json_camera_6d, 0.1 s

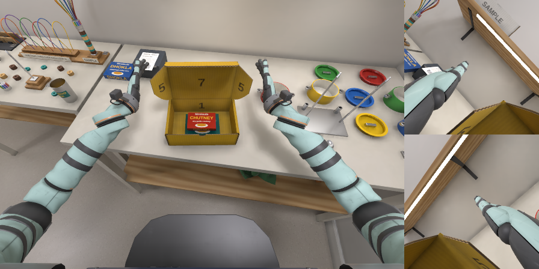R 134 -186 548, -88 -44 18, 47 -73 50, 25, tips 47 87 63, 22 121 81, 3 129 86. L -138 -188 548, 88 -44 18, 47 73 -50, 21, tips 47 -87 62, 22 -119 83, 3 -124 90. Base. Head 0 52. Camera 552, 0 -53 -85
{"right": {"position": [0.134, -0.186, 0.548], "rotation": [0.086, -0.524, -0.847, 0.471, -0.728, 0.498], "gripper": 0.025, "thumb": [0.047, 0.087, 0.063], "index": [0.022, 0.121, 0.081], "middle": [0.003, 0.129, 0.086]}, "left": {"position": [-0.138, -0.188, 0.548], "rotation": [-0.088, -0.526, -0.846, 0.465, 0.729, -0.501], "gripper": 0.021, "thumb": [0.047, -0.087, 0.062], "index": [0.022, -0.119, 0.083], "middle": [0.003, -0.124, 0.090]}, "base": [0.000, 0.000, 0.000], "head": [0.001, 0.906]}

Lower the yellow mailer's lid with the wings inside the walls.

{"right": {"position": [0.134, -0.186, 0.548], "rotation": [0.086, -0.525, -0.847, 0.471, -0.727, 0.499], "gripper": 0.025, "thumb": [0.047, 0.087, 0.063], "index": [0.022, 0.122, 0.080], "middle": [0.003, 0.128, 0.086]}, "left": {"position": [-0.138, -0.188, 0.548], "rotation": [-0.088, -0.526, -0.846, 0.466, 0.729, -0.502], "gripper": 0.017, "thumb": [0.047, -0.087, 0.063], "index": [0.020, -0.114, 0.088], "middle": [0.002, -0.119, 0.094]}, "base": [0.000, 0.000, 0.000], "head": [0.001, 0.906]}
